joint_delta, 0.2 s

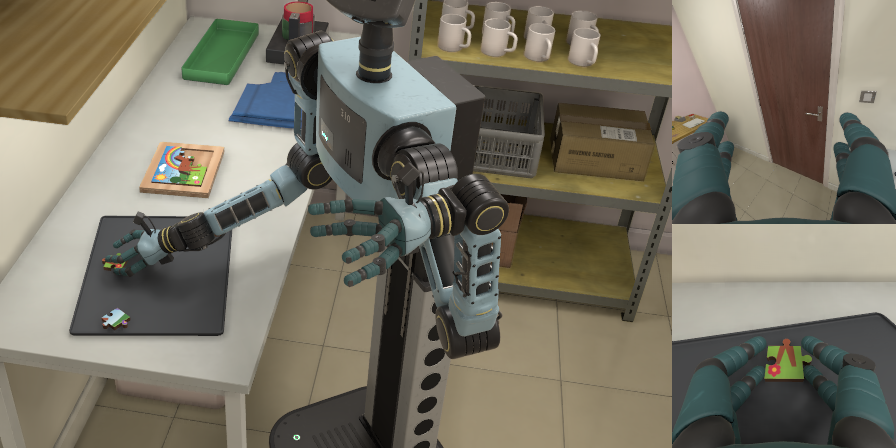R joints -8 1 -1 83 120 35 -15, 505 -344 32, 72 -49 -48, -56 -83 0, 36, tips 19 -26 131, 19 26 131, -19 29 131, -19 -29 131. L joints 3 44 73 132 -97 85 -100, 361 471 627, 99 -8 -7, -9 -99 -12, 112, tips 19 66 131, 19 -66 131, -19 -66 131, -19 66 131. Torso joints 833. Base. Camera 802 1316 1381, -37 -71 -60, -90 43 4

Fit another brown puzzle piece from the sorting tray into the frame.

R501500500497500499501484t500508498i500488497m500487497r500513497 L500501499500500499501500 B500500500
